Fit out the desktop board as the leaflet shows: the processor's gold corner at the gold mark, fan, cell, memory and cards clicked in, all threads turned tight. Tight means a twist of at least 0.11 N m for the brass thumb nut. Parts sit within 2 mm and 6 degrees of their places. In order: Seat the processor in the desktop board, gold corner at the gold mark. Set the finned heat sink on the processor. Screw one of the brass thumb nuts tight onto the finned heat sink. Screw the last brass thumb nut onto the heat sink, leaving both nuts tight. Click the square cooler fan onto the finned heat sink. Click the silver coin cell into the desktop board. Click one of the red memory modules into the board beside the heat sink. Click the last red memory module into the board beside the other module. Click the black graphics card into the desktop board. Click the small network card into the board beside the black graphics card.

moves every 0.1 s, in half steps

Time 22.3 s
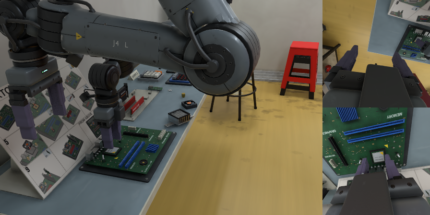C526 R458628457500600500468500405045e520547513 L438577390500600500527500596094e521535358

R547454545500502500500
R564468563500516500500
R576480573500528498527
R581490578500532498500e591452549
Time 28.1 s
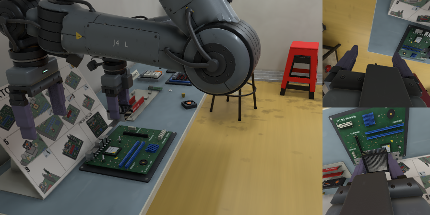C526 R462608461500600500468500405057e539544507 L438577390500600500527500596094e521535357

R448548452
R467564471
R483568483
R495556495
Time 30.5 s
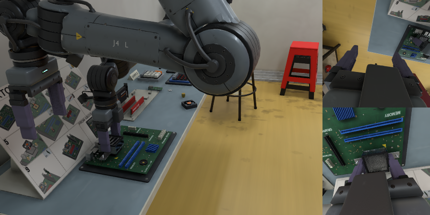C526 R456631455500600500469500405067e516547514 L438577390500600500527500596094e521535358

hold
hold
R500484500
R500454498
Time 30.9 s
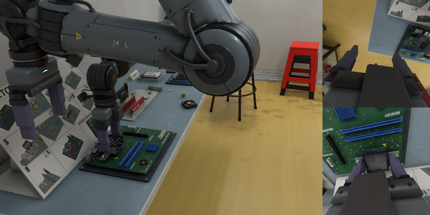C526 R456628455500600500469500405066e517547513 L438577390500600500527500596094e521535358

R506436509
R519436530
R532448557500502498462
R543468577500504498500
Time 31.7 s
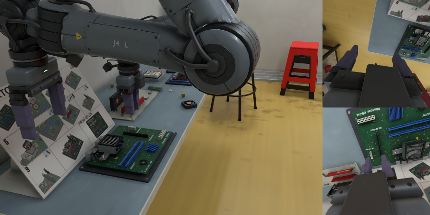C526 R473616485500600499463499407028e547539518 L438577390500600500527500596094e521535358

R558514604502510500500e561452544
R560512603500510500500e553450544
R560512605500508500500e547446545
R558512604500508500500
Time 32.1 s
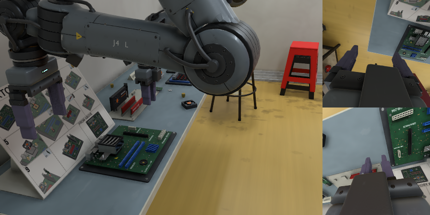C526 R486619508500600499457499410028e560528527 L438577390500600500527500596094e521535358

R558514602500510498500
R558512604500510498500
R558512604502508500500e528446538
R558512602502508500500e525450529
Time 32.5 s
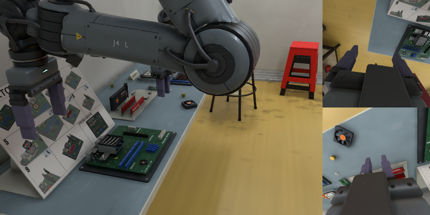C526 R499622531500600500451500413028e566516537 L438577390500600500527500596094e522535358

R558514602500508500500e520456526
R558514604500508500500e514460525
R558512602500508500500e508466522
R557512598500506500500e505474519
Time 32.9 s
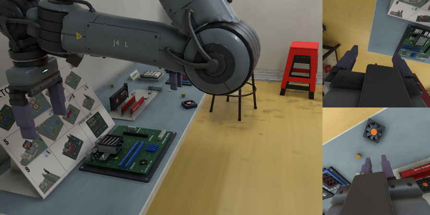C526 R512624554500600499446499416028e569507543 L438577390500600500527500596094e522535358

R548520584502504500500
R534528559
R518526534
hold
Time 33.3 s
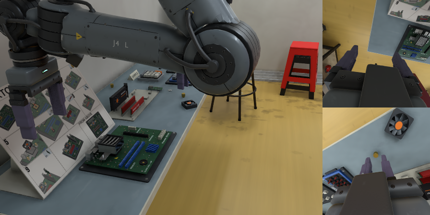C526 R518629565500600500445500417028e568506545 L438577390500600500527500596094e521535358

R502502502
R500500500
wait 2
R500518498
R498536498
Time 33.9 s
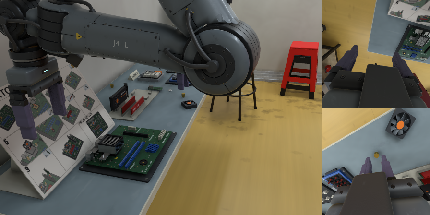C526 R518630566500600500445500417028e567507545 L438577390500600500527500596094e521535358

R498538498
R500532502
R502522502
R500512498
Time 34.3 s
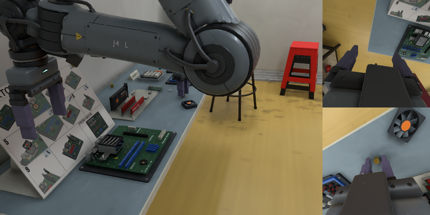C526 R518638566500600500445500417028e564512544 L438577390500600500527500596094e521535358

R500504498
hold
R502500502500500500482
hold
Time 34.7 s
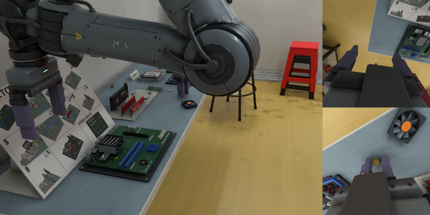C526 R518639565500600500445500417028e564512544 L438577390500600500527500596094e521535358

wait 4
R500500500500500500495
R500500500500500500504
hold
hold
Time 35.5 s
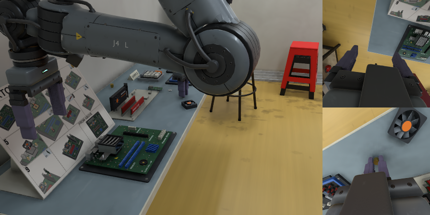C526 R518639565500600500445500417015e564512544 L438577390500600500527500596094e521535358

R499470496e514482501
R494440491e528462505
R488428479e528458505
R476432463e524466502
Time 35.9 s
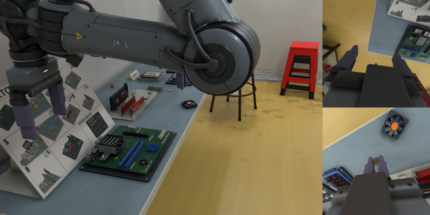C526 R516626562500600500445500417015e568506545 L438577390500600500527500596094e521535358

R466448443500490500500e514478503
R457464427498478500500e501494504
R447480413498466500500e487512506
R441492402500456500500e477528504
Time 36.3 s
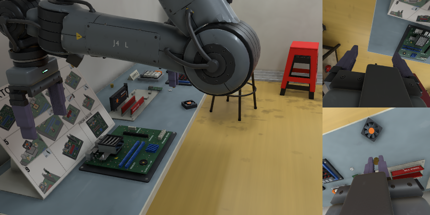C526 R506619545500600500462500407015e569504545 L438577390500600500527500596094e521535358

R439500399500454500500e469538500
R439504399498456500500e465548493
R439504399498454500500e460556486
R441504400500452500500e457558482
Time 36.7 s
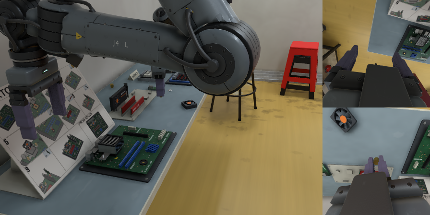C526 R494620526501600500492500400015e561514544 L438577390500600500527500596094e521535357

R441504400500452500500e453560477
R441504400500454500500e448562472
R441504400500454500500e443562467
R439504399498454500500e438562462
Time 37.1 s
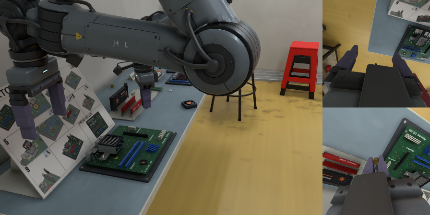C526 R480621501500600501533500405015e550528538 L438577390500600500527500596094e521535357

R439504401498456500500e433558455
R441506402500460500500e432554451
R443504402500466500500
R447504411500470500500
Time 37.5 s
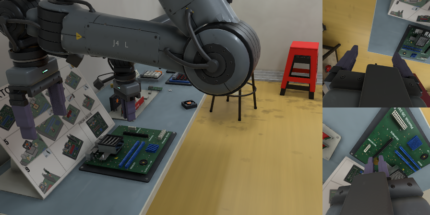C526 R467622479500600501558500419015e535540527 L438577390500600500527500596094e521535357

R455510427500476500500
R466516443498486500500
R480520464498494500500
R493522484
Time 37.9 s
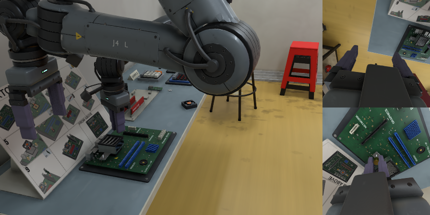C526 R460626468501600500566500425015e522545521 L438577390500600500527500596094e521535357

R498514498
hold
hold
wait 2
R502506502
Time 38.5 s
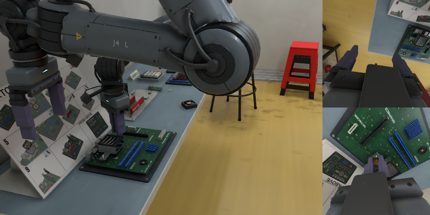C526 R460627468501600500566500425015e521545522 L438577390500600500527500596094e521535358

R502514502
R500518502
R498516500
R498518500
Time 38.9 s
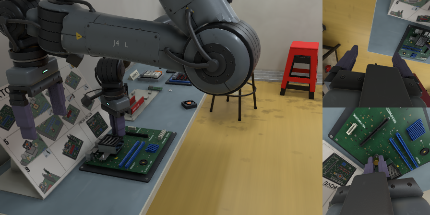C526 R460630468501600500566500425015e519544524 L438578390500600500527500596094e521535358

hold
hold
hold
R500500500502546500500e530502483
R500500500502594500500
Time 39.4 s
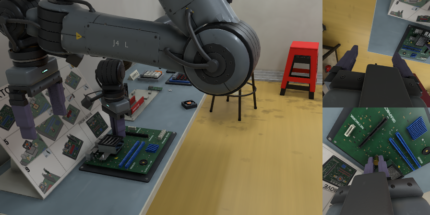C526 R460631468501600500563500422014e521544523 L438577390500600500527500596094e521535358

R500500500500612500500
R500498500500614500500
R502498500500616500500
R502498500500614500500
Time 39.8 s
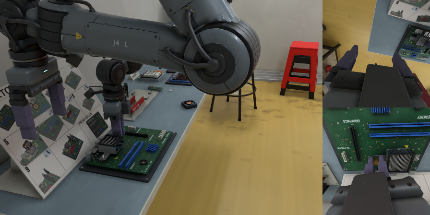C526 R460631468500600500473500404014e530545515 L438577390500600500527500596094e521535358

R500498500500614500500e537500454
R500498500498614500500
R500498498498612500500
R500498498500614500500
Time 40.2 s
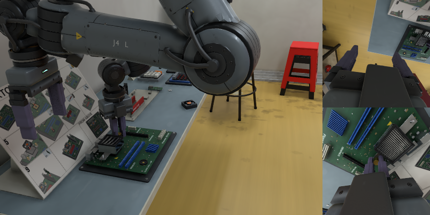C526 R460631468500600500409500458014e537545506 L438577390500600500527500596094e521535358

R500498498500614500500
R500498498498612500500
R500498498498612500500e510498435
R498498498498614500500
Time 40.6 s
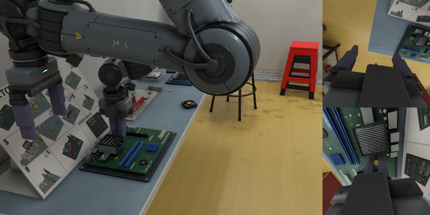C526 R460631468500600500409500541014e540545495 L438577390500600500527500596094e521535358

R498498498498614500500
R498498500500614500500
R498498500500612500500e492486409
R498498500498614500500e491484415
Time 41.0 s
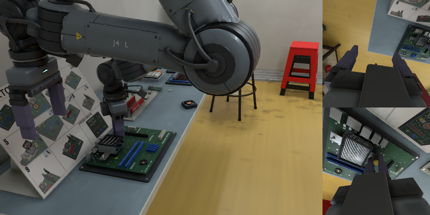C526 R460631468500600500472500596014e539543478 L438577390500600500527500596094e521535358

R498498500498614500500e495488452
R498498500500612500500e497496483
R498498500500612500500e500500500
R498498502500614500500e501502504
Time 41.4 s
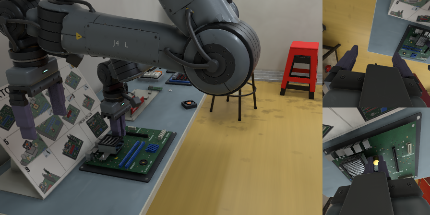C526 R460631468500600500555500584014e538541472 L438577390500600500527500596094e521535358

R500498502500614500500e500500500
R500498502502612500500e499502504
R500498502502612500500e498500500
R500498502500614500500e500500502
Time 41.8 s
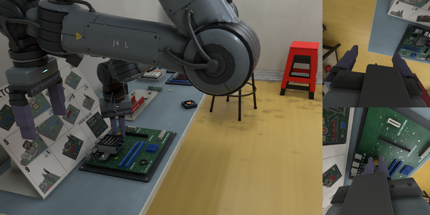C526 R460631468500600501599500514014e538541471 L438577390500600500527500596094e521535358

R500498502500614500500e501502504
R500498502500614500500e500500500
R500498502500614500500e500500502
R502498502502606500510e500500500
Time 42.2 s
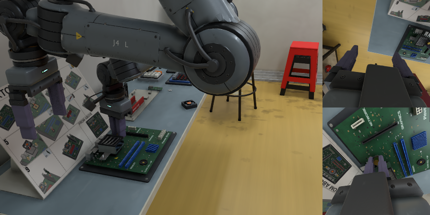C526 R460631468500600500574500433014e538541472 L438577390500600500527500596094e521535358

R500500502500500500506e500500500
hold
hold
hold
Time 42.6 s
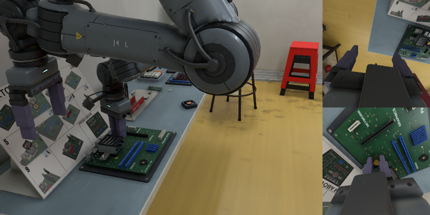C526 R460631468500600500574500433020e538541472 L438577390500600500527500596094e521535358

hold
R500500498500492500500
R500498498500454500500
R500496498500414500500
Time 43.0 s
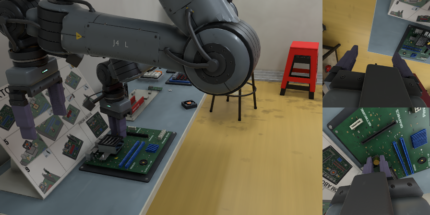C526 R460631468500600500583500445020e538542475 L438577390500600500527500596094e521535358

R502498502500394500500
R500500500498390500500e508510581
R500500498498392500500
R500500500500392500500
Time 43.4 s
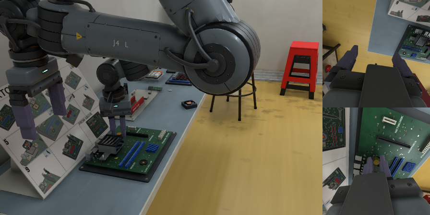C526 R460631468500600500597500523020e539545493 L438577390500600500527500596094e521535358

R500500500500392500500
R500500500498392500500
R500500500498392500500
R500500500498392500500
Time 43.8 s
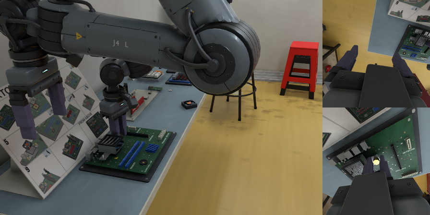C526 R461631468500600500548500588020e537545504 L438577390500600500527500596094e521535358

R500500500500392500500
R498498498500392500500
R500500500498392500500
R500500500498392500500
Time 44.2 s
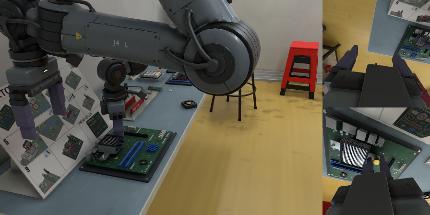C526 R460631468500600500467500595020e533545513 L438577390500600500527500596094e521535358

R500500500500392500500
R500500500500392500500
R500500500500392498500
R500500498500392498500
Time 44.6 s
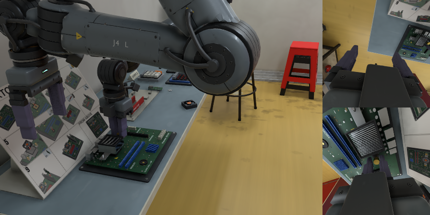C526 R461631468500600500408500539020e525545521 L438577390500600500527500596094e521535358

R498500498500394500500e440494538
R500500500500392500500
R500500502500392498500
R500500498498392498500
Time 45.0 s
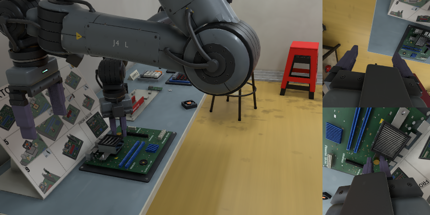C526 R460630468500600501409500459020e511543529 L438577390500600500527500596094e521535358

R500500498498392500500
R500500502500392500500
R500500500500394500500
R500500500500394500500
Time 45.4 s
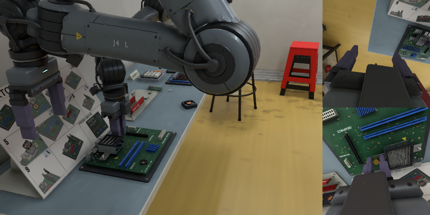C526 R460630468499600500469500405020e496538535 L438577390500600500527500596094e521535358

R500500500500392498500
R500500500500392498500
R498500498500392500500
R500500500500398500479
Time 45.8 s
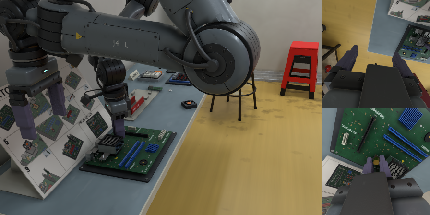C526 R461631468500600500549500413020e482532537 L438577390500600500527500596094e521535358

R500500500500438500500
R500500500498480500500
hold
R500500500500500500500
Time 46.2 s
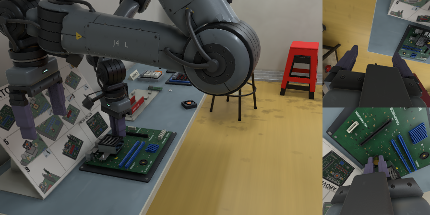C526 R460631468500600500571500430014e478530537 L438577390500600500527500596094e521535358

hold
hold
hold
R500500500500546500500
R500500500500592500500e556528496
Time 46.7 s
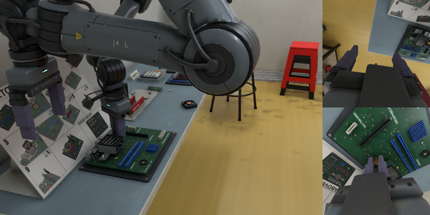C526 R460631468500600500561500421014e480531537 L438577390500600500527500596094e521535358

R500500498500608500500
R500500498500610500500
R500500498500612500500
R500500498500610500500
